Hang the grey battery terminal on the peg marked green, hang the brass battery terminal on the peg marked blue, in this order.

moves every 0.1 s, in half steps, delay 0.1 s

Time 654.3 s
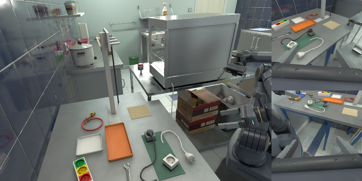C527 R644609495433549444433493574110e751576489 L588609396418542539547510588110e665579446

hold
R500496500 L499498498
R500490500e500490500 L499490498e500490500
R499480498e500480500 L500480500e500480500
R499470498e500468500 L500470500e500468500
R499462498e500462500 L500462500e500462500
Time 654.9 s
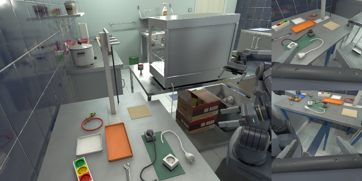C527 R644607495433549444433493574110e751574489 L588606397418542539547510588110e665577446

R500454500e500458500 L499452498e500458500
R500444500e500456500 L499444498e500456500
R499448498e500456500 L499450498e500456500
R499450498e500456500 L500452500e500456500
R499456498e500456500 L500456500e500456500
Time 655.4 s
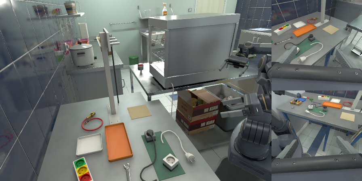C527 R644594495433549444433493574110e751564489 L588594396418542539547510588110e665567446

R500456500e500458500 L500456500e500458500
R500458500e500456500 L499458498e500456500
R499456498e500456500 L499458498e500456500
R499456498e500456500 L499458498e500454500
R499454498e500456500 L501456497e502456499
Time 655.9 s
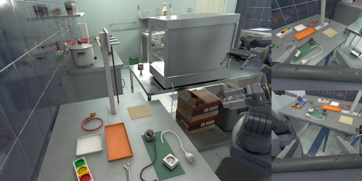C527 R644583495433549444433493574110e751553489 L588582397418542539547510588110e665556446

R500456500e500456500 L501456497e500456500
R500458500e500456500 L500458500e500456500
R500458500e500456500 L500456500e500456500
R499456498e500456500 L500456500e500456500
R501454497e500456500 L499454498e500456500
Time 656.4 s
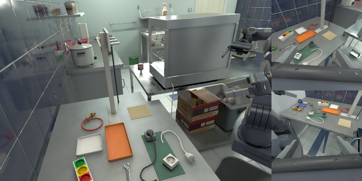C527 R644572495433549444433493574110e751541490 L588571397418542539547510588110e665544446

R499452498e500454500 L499454498e500454500
R499454498e500454500 L499456498e500454500
R499456498e500456500 L499456498e500456500
R500456500e500456500 L499456498e500456500
R500458500e500456500 L500458500e500456500
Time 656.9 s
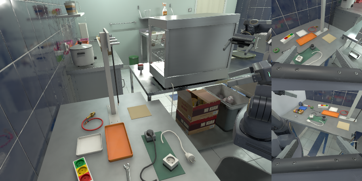C527 R644560495433549444433493574110e751530490 L588560396418542539547510588110e665533446

R500456500e500456500 L500458500e500456500
R499456498e500456500 L499456498e500456500
R499460498e500458500 L499460498e500456500
R499466498e500456500 L499466498e500456500
R499476498e500464500 L500476500e500464500
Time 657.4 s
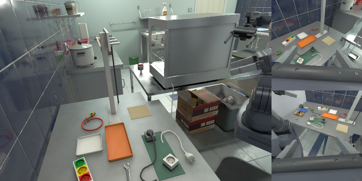C527 R644550495433549444433493574110e751519490 L588549396418542539547510588110e665522446

R500484500e500478500 L499484498e500478500
hold
R501498497
hold
hold
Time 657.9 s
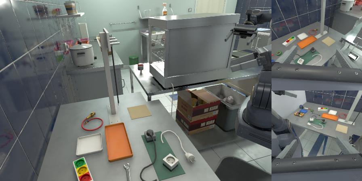C527 R644548495433549444433493574110e751514490 L588547396418542539547510588110e665517446

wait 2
L496498499501500502500
L489494499501502504500
L479490501501504508500
L468484500500504513500
L458480501501504516500
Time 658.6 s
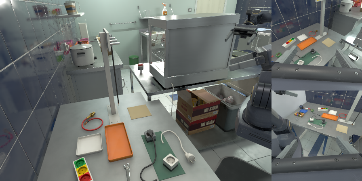C527 R644547495433549444433493574110e751514490 L586546397418540540548511587110e665516444

L451476504504504520500e509488470
L442472503506502523500e513488462
L433466501508500525500e512486454
L425460498508496525500e509484451
L421458491508490525500e509484446
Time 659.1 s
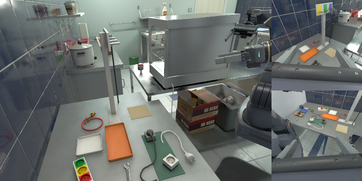C527 R644547495433549444433493574110e751514490 L572539398413524543548517586110e666513436

L422458482507484521500e508486449
L427458472506478517500e509490451
L434458461503474514500e510492454
L440456453501468510500e511494456
L447452442501464508500e510496461
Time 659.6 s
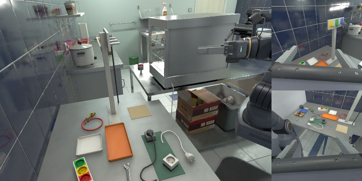C527 R644547495433549444433493574110e751514490 L553529393405507532532519593110e668510422

L457448434501462508500e511498463
L463442428501460508500e510500461
L473438425503458508500e511500463
L482434420504454507500e508502461
L492434418507452508500e508502461
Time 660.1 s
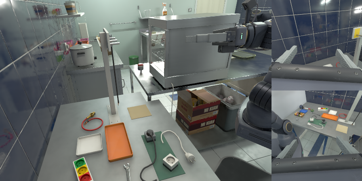C527 R644547494433549444433493574110e751514490 L542516377400500500500519598110e670509412

L499436420509454508500e504502461
L508440423511454509500e501500460
L514446428515454508500e497500461
L518462435518456504500e495500460
L521478442522458501500e487500462
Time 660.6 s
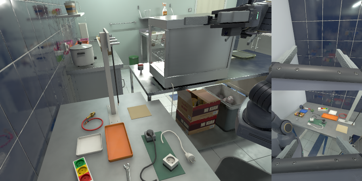C527 R644547494433549444433493574110e751514490 L542501357408496461461509591110e670509402

L521492449523460501500e484498465
L520508459526462496500e478498465
L521520468527464493500e474496467
L519532481528468489500e471496470
L518538490527470487500e470496472
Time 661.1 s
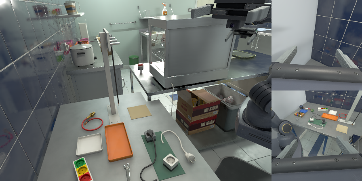C527 R644547494433549444433493574110e751514490 L547501346427510433432493573110e666509392

L516544499527472485500e466498473
L519546506526474483500e466498475
L522546514525478481500e468498479
L521542518521480480500e469498483
L522538520519482481500e470498485
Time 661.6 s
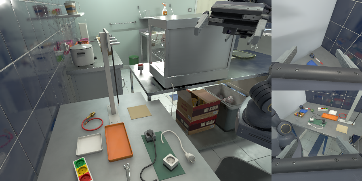C527 R644547494433549444433493574110e751514489 L551511346447535423416489553110e658508386

L520534523517484482500e473498488
L520528521515488482500e478498491
L520524521511488484500e478498492
L518520517510490486500e483500493
L513514515507492489500e486500496
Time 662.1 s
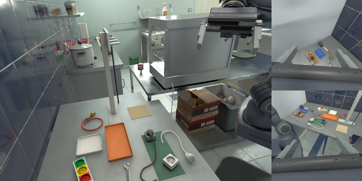C527 R644547494433549444433493574110e751514489 L556520351464553423409496540110e652508383

L512510511506494492500e491500497
L507506508
hold
L503500501502500499500
hold
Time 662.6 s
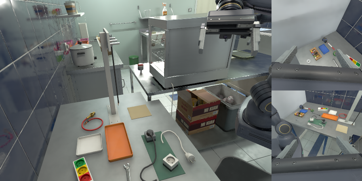C527 R644547494433549444433493574110e751514490 L559522354470558424407500536110e650508382

hold
hold
E508505
E532519
E565539
E599558
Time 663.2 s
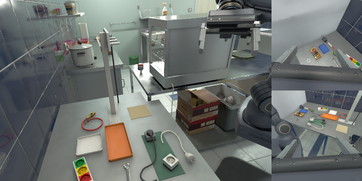C527 R644547494433549444433493574110e751514490 L559522354471559425407500536110e650508382

E619570
E621571
E604562
E569541
hold
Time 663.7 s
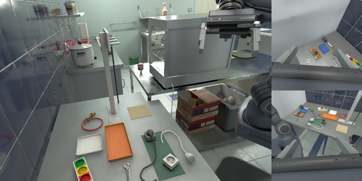C527 R644547494433549444433493574110e751514490 L559522354471559425407500536110e650508382

hold
hold
hold
hold
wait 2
B501502496
